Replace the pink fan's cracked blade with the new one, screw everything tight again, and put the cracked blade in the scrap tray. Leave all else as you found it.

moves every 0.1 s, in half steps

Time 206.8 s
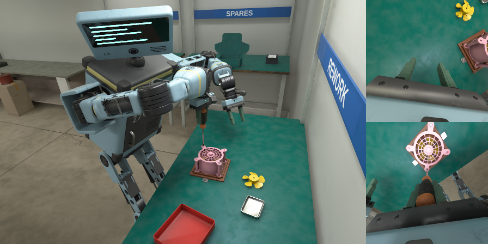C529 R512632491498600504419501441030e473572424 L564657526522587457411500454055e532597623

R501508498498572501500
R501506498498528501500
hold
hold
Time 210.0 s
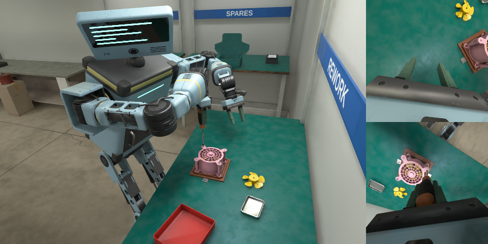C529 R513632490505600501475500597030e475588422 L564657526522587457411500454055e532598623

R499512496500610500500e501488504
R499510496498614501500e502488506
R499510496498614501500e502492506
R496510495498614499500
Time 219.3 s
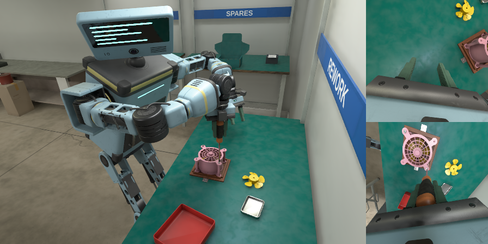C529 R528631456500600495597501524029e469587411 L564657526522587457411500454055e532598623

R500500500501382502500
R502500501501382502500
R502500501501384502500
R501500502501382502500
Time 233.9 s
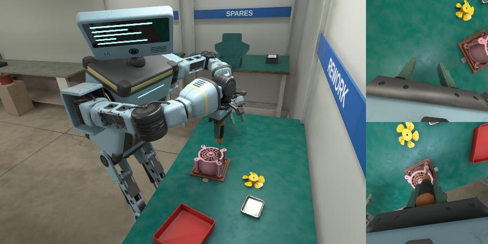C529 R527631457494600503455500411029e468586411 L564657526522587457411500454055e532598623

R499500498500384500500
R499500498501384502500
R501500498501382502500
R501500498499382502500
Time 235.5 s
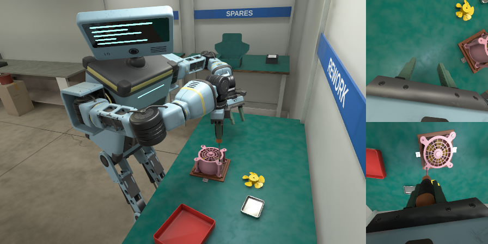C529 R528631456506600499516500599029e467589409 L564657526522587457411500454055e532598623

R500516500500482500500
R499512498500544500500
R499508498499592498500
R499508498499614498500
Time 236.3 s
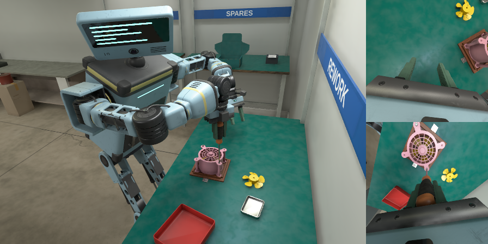C529 R528633456501600494595500532029e469589411 L564658526522587457411500454055e532598623

R498506499499620498500
R498506499499620498500
R498506501498620501500
R498506501500620500500
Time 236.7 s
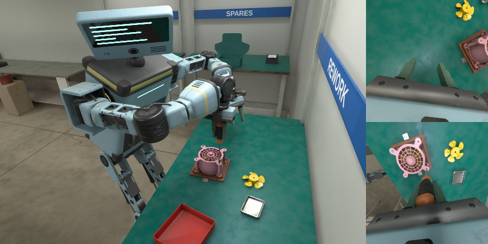C529 R528633456497600495586501448029e470588412 L564657526522587457411500454055e532598623

R496506501499620498500
R498506501499620498500
R498506501500620500500
R498506501500620500500
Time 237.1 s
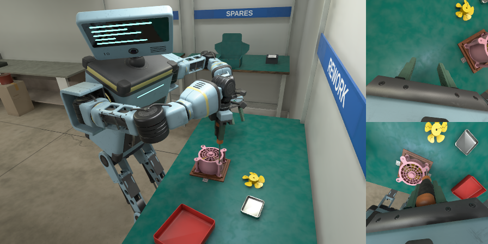C529 R527633457495600500516501401029e469588412 L564657526522587457411500454055e532598623

R499506502500620500500
R501506502500620500500
R501506502500620500500
R501506502500620500500e493494492
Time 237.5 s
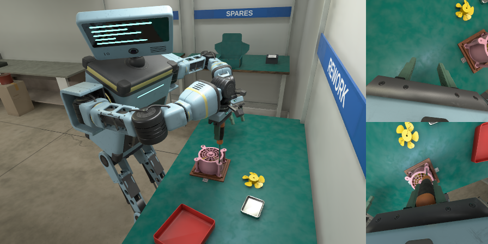C529 R527633457496600504435501424029e468588410 L564657526522587457411500454055e532598623

R502506501500620500500
R502506499500620500500
R502506499502612499500
R500506500500572500500
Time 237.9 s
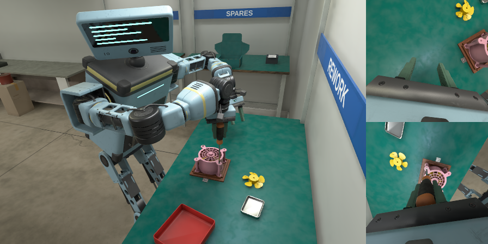C529 R528633457501600506400501499029e466587408 L564657526522587457411500454055e532597623

R500506500500528500500
hold
hold
R500496500
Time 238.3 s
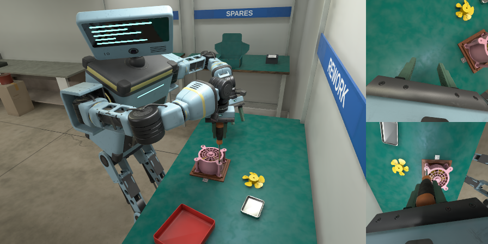C529 R528633457501600506401501511029e466587408 L564657526522587457411500454055e532597623

R500488500501494502500
R500486500501456502500
R498494501501414502500
R496500501501390502500
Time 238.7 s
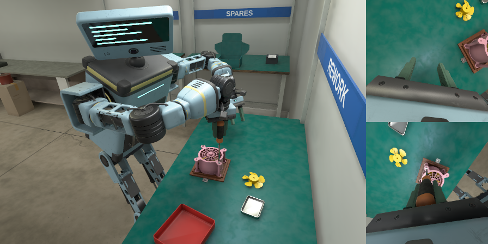C529 R528631457498600506405500469029e467586409 L564657526522587457411500454055e532597623

R498500501501384502500
R500498500501382502500
R499500498500382500500
R499500496500382500500
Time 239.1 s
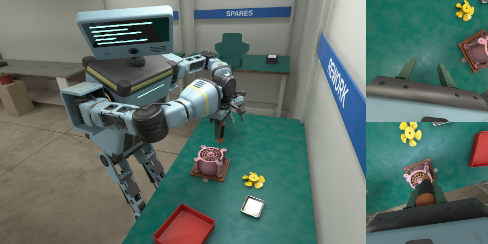C529 R527631457494600503462501407029e469587411 L564657526522587457411500454055e532597623

R498500499499382502500
R499500498499384502500
R499500498501384502500
R501500498501382502500e498484501
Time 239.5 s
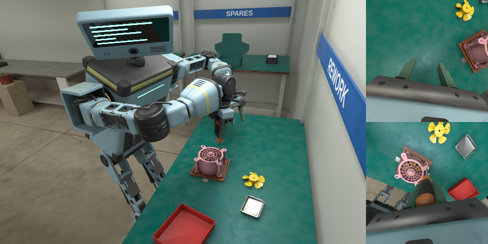C529 R527631456494600497546500411029e470587413 L564657526522587457411500454055e532597623

R501500498501382502500e498476501
R501498498501382502500
R501500498501382502500
R504500499501382502500
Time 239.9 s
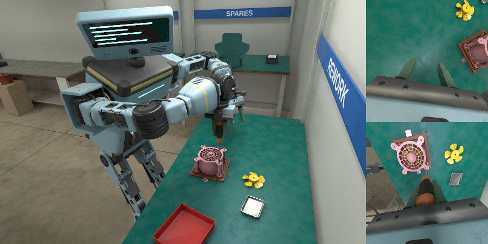C529 R528631456498600494598500479029e469585412 L564657526522587457411500454055e532598623

R504500499501384502500
R502500501501384502500
R501500502501382502500
R501500502501382502500
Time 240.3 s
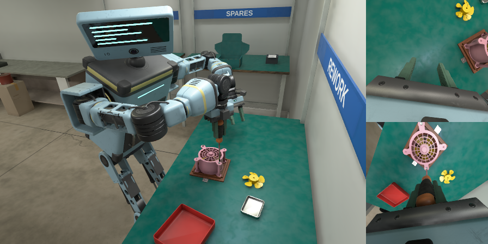C529 R528631456504600495579500561029e468586410 L564657526522587457411500454055e532598623

R502500501501382502500
R502500501499382502500
R501502502499388502500
R501510502500426500500
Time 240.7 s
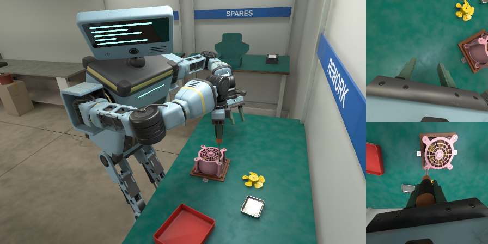C529 R528631456506600499510500599029e467587409 L564657526522587457411500454055e532598623

R500520500500476500500
R499516498500536500500
R499510498499584498500
R499510498499608498500
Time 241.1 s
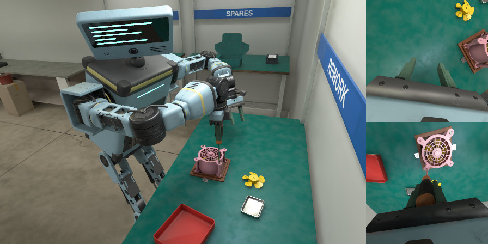C529 R528633456506600497543500591029e467588409 L564657526522587457411500454055e532598623

R499510498499614498500e504494507
R499510496499616498500e504494507
R499510496499614498500e507498508
R499510496499614498500e507500508
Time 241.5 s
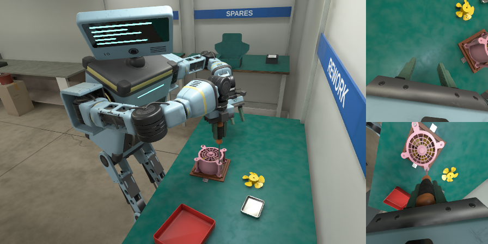C529 R528633456502600494595500530029e468587411 L564658526522587457411500454055e532598623

R498510499499616498500
R498510499499616498500
R498510499500614500500
R498510499500616500500
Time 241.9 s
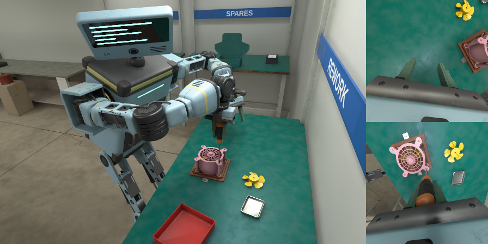C529 R528633456497600495587500450029e469586412 L564657526522587457411500454055e532598623

R498510501498616501500
R498510501498616501500
R498510501500618500500
R498510501500618500500
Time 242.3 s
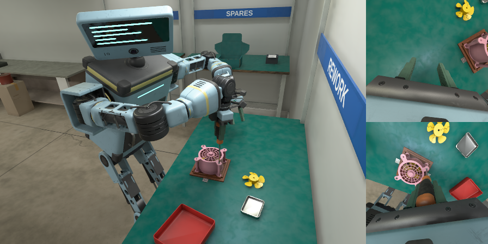C529 R527633457494600499523501403029e469586412 L564657526522587457411500454055e532598623

R498510501500614500500
R500510500500578500500
hold
hold
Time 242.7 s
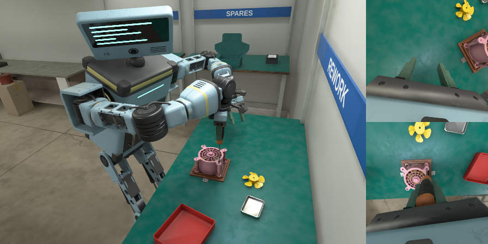C529 R527633457494600502482500402029e469586411 L564657526522587457411500454055e532598623

R500510500500508500500
hold
hold
R502508499501500502500
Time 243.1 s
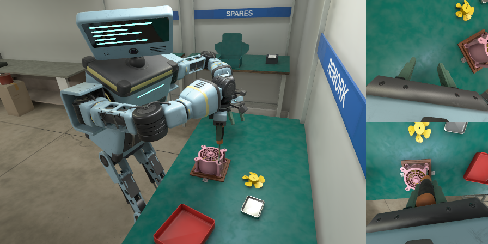C529 R527633457494600501482500402029e469586411 L564657526522587457411500454055e532598623

R502504499501494502500
R500496500500494500500
R498486501 L500496494502504499500
R500466500 L492478459503524497500
